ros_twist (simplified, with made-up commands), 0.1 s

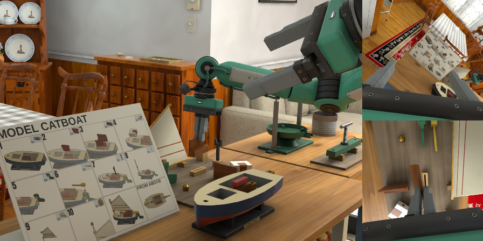R 670 -485 130, 7 14 -99, 92 -39 1, 5. L 466 317 450, 83 -36 -43, -17 -89 42, 110. Camera 450 995 527, 18 -96 -23, -98 -19 2

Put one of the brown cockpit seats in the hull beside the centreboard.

right_twist: {linear: {x: -0.115, y: 0.188, z: 0.030}, angular: {x: 0.00, y: -0.01, z: -0.12}}
right_gripper: {position: 0.000}
left_twist: {linear: {x: 0.000, y: 0.000, z: 0.000}, angular: {x: 0.00, y: 0.00, z: 0.00}}
left_gripper: {position: 0.110}
